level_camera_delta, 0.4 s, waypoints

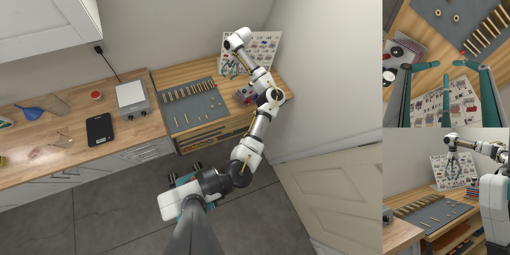R 265 830 714, 0 100 0, -51 0 86, 37, tips 0 -25 199, 22 13 199, -22 12 199. Base. Camera 978, 0 93 36, 100 0 0

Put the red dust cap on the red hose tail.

R428560530500566501500t500500500i499500500m500500500 B500500500
